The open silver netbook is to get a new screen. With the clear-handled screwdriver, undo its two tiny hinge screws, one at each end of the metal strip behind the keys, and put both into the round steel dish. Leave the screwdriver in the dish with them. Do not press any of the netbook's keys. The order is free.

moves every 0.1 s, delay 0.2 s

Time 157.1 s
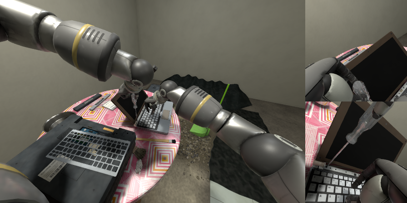C538 R496594353500600500429500570007t513525605i513553606m506537562r492534555l482533550e563555278 L477565347510594531591504458007t513476604i513449605m505462552r491464547l482465543e424494311

L501505500499486500500
L500504500
hold
hold
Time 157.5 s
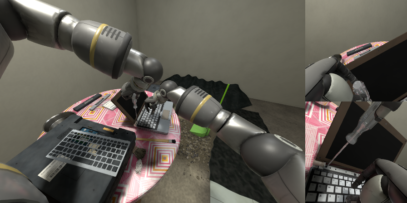C538 R496594353500600500429500570007t513525605i513553606m506537562r492534555l482533550e563555279 L477565347504595532597504476007t513476604i513449605m505462552r491464547l482465543e429493313

Le493519506
Le487527508
hold
hold
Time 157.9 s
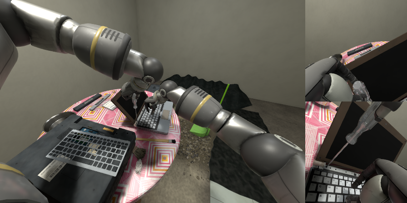C538 R496594353500600500429500570007t513525605i513553606m506537562r492534555l482533550e563555278 L477565347504595532597504476007t513476604i513449605m505462552r491464547l482465543e426499314

hold
hold
hold
hold
